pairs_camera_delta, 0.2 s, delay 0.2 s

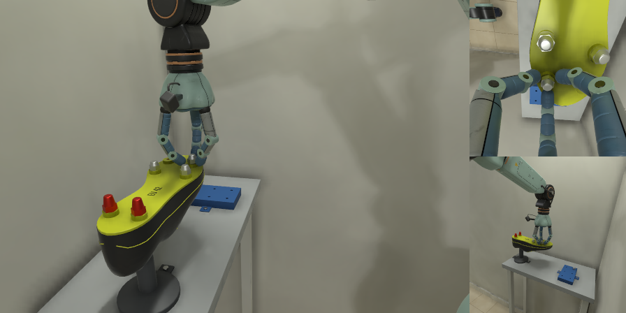R -78 -1 560, 2 94 35, -79 -19 58, 22, tips 0 -19 146, 17 10 146, -17 10 147. Base. Camera 368, -3 -94 -34

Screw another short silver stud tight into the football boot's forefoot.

rotation rx=-0.4 ry=-15.5 rz=-5.7 index index_x=+0 index_y=+0 index_z=+0 middle middle_x=+0 middle_y=+0 middle_z=+0 | base forward=+0 left=+0 turn_left=+0.0
